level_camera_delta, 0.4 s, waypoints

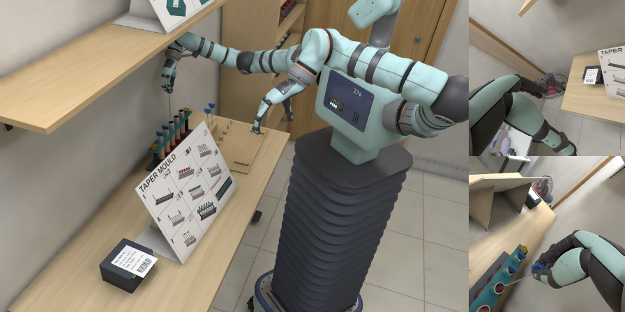R -217 764 1402, -2 100 -3, -39 -4 -92, 2, tips 13 30 104, 20 44 105, 6 45 105. L 118 515 802, 0 100 0, 86 0 51, 81, tips 13 10 103, 18 -89 104, 3 -90 105. Base. Camera 1067, 3 61 79, 100 -5 0

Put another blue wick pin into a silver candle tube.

R500587500501501502498t501510496i499494498m499495498 L499500500500500500500 B500500500
